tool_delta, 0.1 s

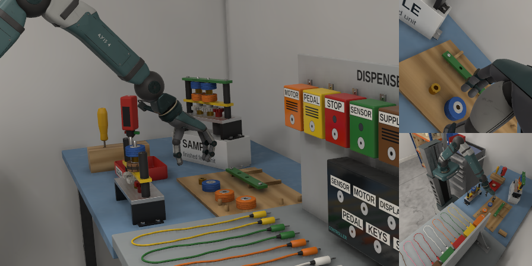R -42 402 1640, 0 100 0, 90 0 43, 59, tips 15 10 124, 21 84 126, 4 84 125. Base. Camera 1320, -1 20 98, 100 6 0

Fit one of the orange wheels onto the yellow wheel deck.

R446512508500499509501t500500500i500500500m500500500 B500500500
